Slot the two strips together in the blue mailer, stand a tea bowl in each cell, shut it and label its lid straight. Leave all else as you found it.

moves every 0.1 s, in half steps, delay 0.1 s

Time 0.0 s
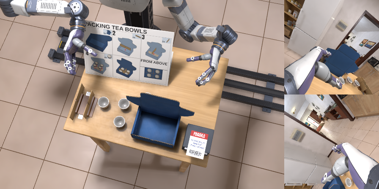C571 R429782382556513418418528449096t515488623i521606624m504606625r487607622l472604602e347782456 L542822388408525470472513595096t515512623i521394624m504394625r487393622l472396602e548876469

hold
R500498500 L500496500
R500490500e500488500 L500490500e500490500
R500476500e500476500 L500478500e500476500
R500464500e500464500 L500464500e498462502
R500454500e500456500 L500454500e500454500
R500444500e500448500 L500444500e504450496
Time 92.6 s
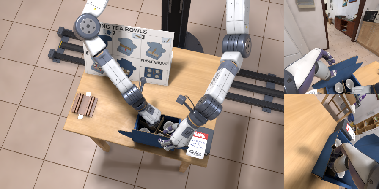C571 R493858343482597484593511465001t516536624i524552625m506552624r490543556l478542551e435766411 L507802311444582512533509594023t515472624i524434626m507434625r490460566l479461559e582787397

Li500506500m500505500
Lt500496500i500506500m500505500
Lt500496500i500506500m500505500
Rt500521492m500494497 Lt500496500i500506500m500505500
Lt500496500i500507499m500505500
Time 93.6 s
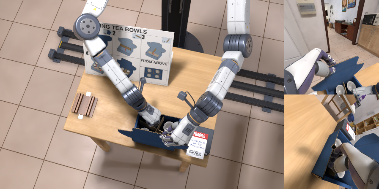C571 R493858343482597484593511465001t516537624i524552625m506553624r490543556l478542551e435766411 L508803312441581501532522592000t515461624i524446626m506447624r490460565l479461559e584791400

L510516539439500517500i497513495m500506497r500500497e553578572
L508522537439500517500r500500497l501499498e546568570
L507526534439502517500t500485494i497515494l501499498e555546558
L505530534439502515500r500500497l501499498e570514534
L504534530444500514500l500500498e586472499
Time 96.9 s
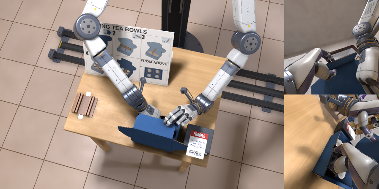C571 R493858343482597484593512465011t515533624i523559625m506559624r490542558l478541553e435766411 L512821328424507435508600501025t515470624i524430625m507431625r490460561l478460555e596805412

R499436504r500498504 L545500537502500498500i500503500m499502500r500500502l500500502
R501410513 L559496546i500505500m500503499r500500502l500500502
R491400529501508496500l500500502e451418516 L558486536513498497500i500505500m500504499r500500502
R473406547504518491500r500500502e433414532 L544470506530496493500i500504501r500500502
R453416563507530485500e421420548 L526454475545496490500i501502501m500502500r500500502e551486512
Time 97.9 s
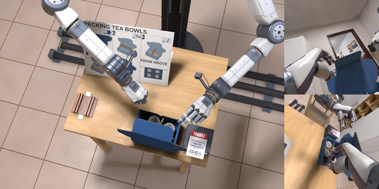C571 R480824360494600493580501440012t515533624i523560625m506560625r490540566l478539560e410739427 L527811327430543443518588544021t515471624i524435625m506435625r490460566l479461560e623800420

R470474504505528485500 L507486477533500491500e418578537
R472480496505526485500 L512496472531496491500e427550516
R468478489508532483500 L514500466537494490500e441520491
R461474483509540479500 L514502458546494488500e453490463
R454472475510548476500 L515508454553494485500
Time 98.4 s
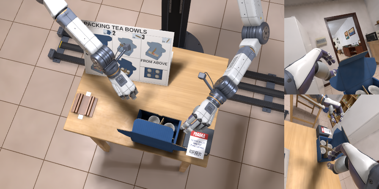C571 R472816362509600498559493420012t515533624i523560625m506560625r490540566l478539560e401737438 L529807320436566461524566571021t515471624i524435625m506435625r490460566l479461560e607811422

R452474475508550473500 L513518452555494484500
R451476470509552471500 L513528450557494484500
R454478467509550471500 L513532450557494484500
R462488450508548473500 L516532448557494484500
R470502432509546477500 L515534450555494484500
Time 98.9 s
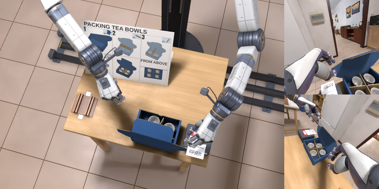C571 R462810355530595498520491402012t515533624i523560625m506560625r490540566l478539560e397738443 L533813310446584493526524593021t515471624i524435625m506435625r490460566l479461560e598797406

R480518409509542479500e532512448 L510524463541496489500
R485530394507540479500e544520434 L506514481
R489534387507538479500e554530426
R493534388507538479500e560536427
R494524417503528486500
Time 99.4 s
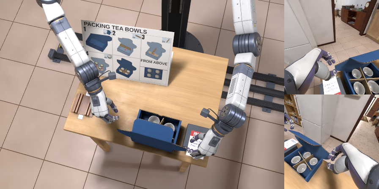C571 R458815335544589492488497401012t515533624i523560625m506560625r490540566l478539560e405742432 L535818305451586512525500597021t515471624i524435625m506435625r490460566l479461560e593788399

R496514454501516494500 L500500500500500498500
hold
hold
R500500502498500500500 L500498502
hold
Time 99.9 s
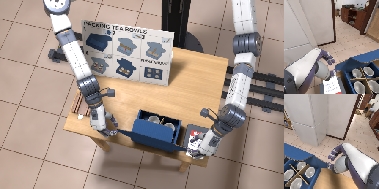C571 R457817324549587488476501403012t515533624i523560625m506560625r490540566l478539560e411746425 L535818305451587512525500597021t515471624i524435625m506435625r490460566l479461560e592788399

hold
R501484539497480512500t500499500i501502500m500502500
R505468579493462523500 Lt500496499i499503499m500502499r500500499l500500499
R508460602489448528500m500501500 Lt500497500i500503500m501504500r499500500l501500500
R517468598491446531500e459470554 Lt500496499i500502499m500502499
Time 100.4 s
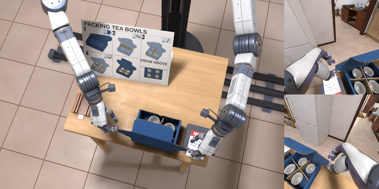C571 R458814333542590492490496401014t515533624i524562625m506562625r490540566l478539560e404743433 L535818304451586513525500597018t515470624i523437625m506436625r490460566l479461559e592788399

R525488578491444531500e476484534 Lt501490498i500505499m500504499r500500498l500499498
R537508555491444531500e494492509 L503502505498500498500t500499500i500501500m500501500r501500500l499500500
R545526537493446529500 L521500535492506490500t500495499i499503500m500503500r500500499l500500499
R549532530493448529500 L538496576484512478500t499503501i500498501m500499501r500500501l500500501
R551534528491448529500 L545498600482516471500t499504502m500498501r500500501l501500501
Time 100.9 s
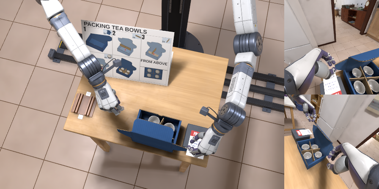C571 R463814347523597498532491406015t515532624i524562625m506562625r490540566l478539560e402740436 L536817307453588511526501597009t516464623i523440625m506439624r490460565l478461559e595790400

R553536528491446529500 L532504602480518471500m500499501
R553540520491448529500 L494524572483516474500t500503501
R553550510492450527500e539510455 L456546541485514476500
R558564491492452527500 L419566514488512479500
R563578475492454525500 L403576503489510483500
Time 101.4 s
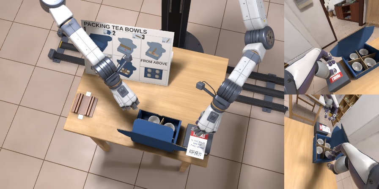C571 R475823353500600496569497428015t515532624i524562625m506562625r490540566l478539560e408743428 L540821325475597501538508592014t515468625i523439625m506439625r490460566l479461560e608799411

R570588463492456525500 L396578497489510483500
R571592459493458523500 L397578495487510483500
R559586464494466519500e583558449 L405574495489510485500
R541580474495476513500e565552468 L418570498491508488500
R520566486496488507500e540542485 L447560498494504490500
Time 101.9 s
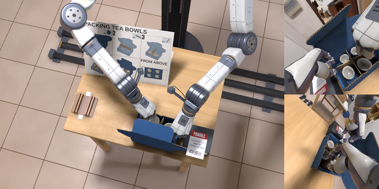C571 R489843345483598488589510456015t515532624i524562625m506562625r490540566l478539560e427755414 L517840325489599495547510588014t515468625i523439625m506439625r490460566l479461560e590803409

R509558496e526540494 L469552501495502495500
R502548500e515532499 L490544500
R500542500e512528501 L498542502
R500528500 L500528498
L500512498
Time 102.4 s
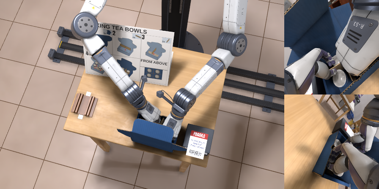C571 R492857344481597486591512461015t515532624i524562625m506562625r490540566l478539560e434764411 L510852325493599492550511586014t515468625i523439625m506439625r490460566l479461560e582805410

hold
hold
hold
hold
hold
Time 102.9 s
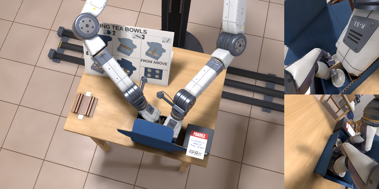C571 R492858343481597486591512461015t515532624i524562625m506562625r490540566l478539560e434765411 L510854324493599492550511586014t515468625i523439625m506439625r490460566l479461560e581805410

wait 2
Rt500504500i500496500m500495500 Lt500494500i500505500m500505500
hold
Ri500495500m500495500 Lt500494500i500505500m500505500
Rt500503500i499495500m500495500 Lt500495500i500505500m500505500
Rt500503500i500495500m500495500 Lt500495500i500505500m500505500
Rt500499500i500495500m500497500 Lt500495500i500505500m500505500
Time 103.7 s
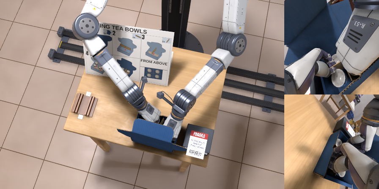C571 R492858343481597486591512461006t515536624i524557625m506556626r490540566l478539560e434765411 L510854324493599492550511586002t515462625i524444626m506445626r490460566l479461560e581805410

Rt501503499i500499499m500498499 Lt500493497i499502498m500502498
Rt501511496i499497498m499496497r500500498l501500498 Lt501486494i499504497m500504496r500500497l500500498
Rt502518494i498495497m499493496r500500497 Lt502481491i498507496m499507495
Rt502517494i498494498l501500497 Lt502483493r500500497l501500497
Rm500492496r500500497 Lr500500497
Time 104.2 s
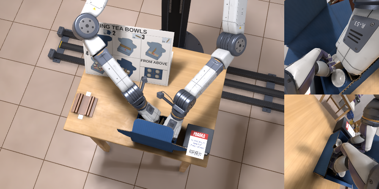C571 R492858343481597486591512461002t515537624i524554625m506554625r491540564l479539558e434765411 L510854324493599492550511586000t515459624i524446625m506446625r490460564l479461558e581805410

R498500500i499494498r500500497l500500498 Lr500500497l501499497
Rl500500498 Lr500500497
Rt501514495r499500497l500500498
Lr500500497l500500498
Rr500501497l500501498
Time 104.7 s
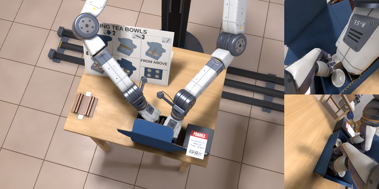C571 R492858343481597486591512461001t516538624i523554625m507554625r490540560l479540555e434765412 L510854324493599492550511586000t515459624i524446625m506446625r491460560l479460554e581805410

R500500498 L498500500500502500500
R501500496 Lr499499499l500499498
R501500494r499501498l500501498 L497500497500504500500
R499502494 L497500497500504500500
Lt502485494r500499499l500499499
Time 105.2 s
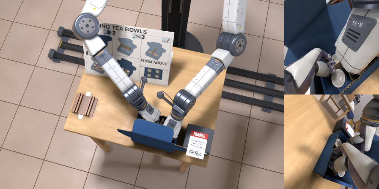C571 R492858343481597486591512461001t515538624i523554625m507554625r490541557l478541552e434766411 L509854324493599492551511585000t515459624i524446625m506446625r490459557l479459552e581804409

Rr500502499
hold
Lr500498499
hold
Rt500508497i499497499m499495498 Lt501491497i499505498m500505498r500499500
Rt500501500i500499500m500499500 Lt500499500i500501500m500501500r500501500
Rt500498500i500502500m500502500 Lt500502500i500498500m500498500
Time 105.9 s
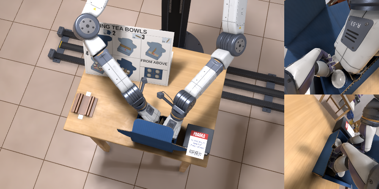C571 R492858342481597486591512461001t515538624i523554625m507554625r490543556l478541551e435766411 L509853324493599492552511585000t515459624i524446625m506446625r490457556l478458551e581804409

Rt500496500i500504500m500504500 Lt500504500i500496500m500496500r500501500
Lt500506500i500493500m500493500r500501502l500501501
Lt500507500r500503503l500502504
Ri500502500m500502500r500499501 Lt500505500i500497500m500497500r500501506l501502506
Rt500501500i500502500m500503500r500499502l501498503
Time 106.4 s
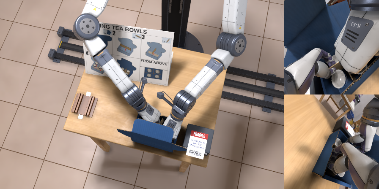C571 R492858342481597486591512461010t515533624i523558625m507558625r490543556l478541551e435766411 L509854324493599492552511585013t515467624i524439625m506439625r490460558l478460553e581804409

R500488500t500500501r500498506l501498505 L500490500r500500503l500500502
R500466500m499501500r500499504l500499504 L500468500r500500502l500500502
R500440502i500501500r500497504l500500502 L508446500r500500502
R500414510500502498500r500498503l500500502e470436504 L527436500502500502500r500500502
R491400521501508494500r500499503 L554432498505498505500r500500502l500500502
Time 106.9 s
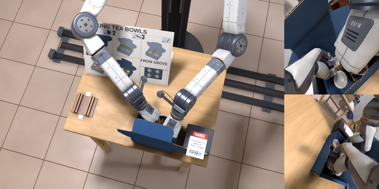C571 R492853342481597486591512461012t515533625i523560625m506561625r490541561l478540556e433762411 L509849324492599492552511585014t515468624i524439625m506439625r490460563l478461558e582803409

R470400532503520488500r500500502 L580428498506496508500
R448408539506530483500r500500502l500500502 L597424495508494510500r500500502e585484497
R433410544507538479500r500500502 L603424497508494510500
R430418539507542477500r500501501e421446566 L599424490511494513500
R432426530508544475500r500501501l501500501 L595422479514492518500
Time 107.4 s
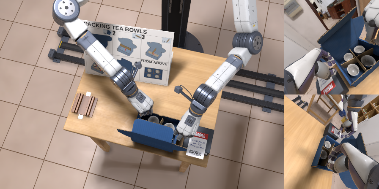C571 R484830350489599490584504446012t515533625i523560625m506560625r490539565l478539558e417746420 L527831324487599496548510587014t515468624i524439625m506439625r490460566l478461560e599800408

R437440514508546475500 L587422462517488524500
R443454499510548474500 L577426448522484530500
R450464487510550474500 L548442441524484530500
R452470479511550472500 L508470436520486527500
R450472476509550471500 L463502436517488524500
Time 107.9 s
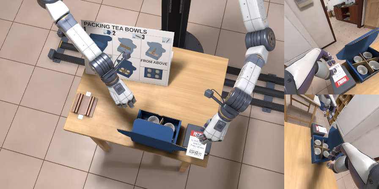C571 R470816353508600498557494418012t515533625i523560625m506560625r490540566l479539559e404740433 L546813315467594507538506592014t515468624i524439625m506439625r490460566l478461560e607792404

R448472476506552473500e482492527 L428528438516488522500
R453476473506552473500e487490520 L423534452511490515500
R459482466508550473500e497494505 L449524472506494508500
R465498453509550471500
R478514434508550473500
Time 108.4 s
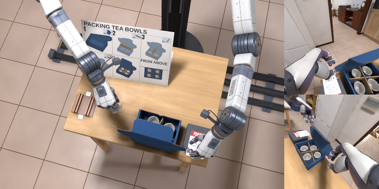C571 R459810346532595496512492401012t515533625i523560625m506560625r490540566l479539559e400739438 L533817303452586515530500596014t515468624i524439625m506439625r490460566l478461560e589784396

R488530419508552473500
R491542406508552473500
R492538416505544477500
R497524450503524486500
hold
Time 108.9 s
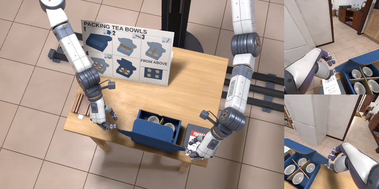C571 R457816328547587487475499403012t515533625i523560625m506560625r490540566l479539559e407746429 L533817303452586515529500596014t515468624i524439625m506439625r490460566l478461560e590785396

R500500500
hold
R500504500t500496500i500504501m500504500 L498502500t500503500i500497500m500497500
R510522494500502500500e510504490 L488522499
R521542488m500504500e521514478 L475542501e491504502
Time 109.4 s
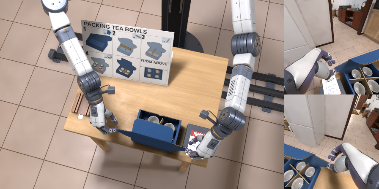C571 R457817326548586486471500404016t515532625i523562625m506562625r490540566l479539559e409747427 L533817303452586515529500596017t515469624i524437625m506437625r490460566l478461560e589785396

R527548490 L472550504e476510505
R523538491 L479538503e478510505
R513522495 L487524503
R504510499
hold
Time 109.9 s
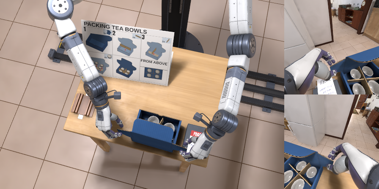C571 R461825324548586485471500404020t515530625i523564626m506565625r490540566l479539559e413750423 L528826304452586515529500596020t515471624i524436625m506436625r490460566l478461560e586787397

hold
hold
Rt500507500i500493500m500495500 L500500500t500495500i500504500m500505500
hold
Rt500507500i500493500m500495500 Li500504500m500505500
Rt500506500i500493500m500495500 Lt500496500i500504500m500505500
